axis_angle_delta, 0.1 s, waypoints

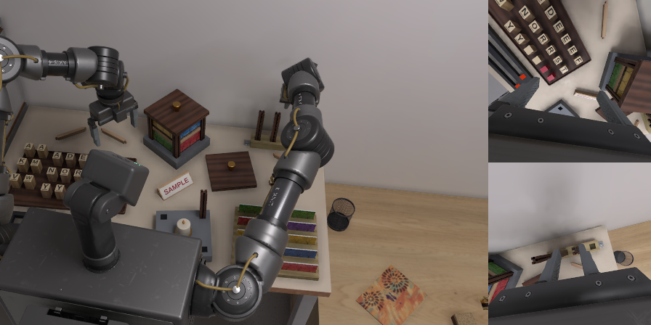R 800 -336 178, 47 8 -88, 7 -100 -5, 34. L 541 149 201, 0 0 -100, 78 -62 0, 110. Base. Camera -411 -260 1266, 65 3 -76, 15 -98 10

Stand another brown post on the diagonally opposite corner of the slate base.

right position: 1.3 -0.6 -1.4; rotation: -0.73 -0.52 0.45 3.5
left position: -0.1 0.1 0.0
base: 0.0 0.0 0.0
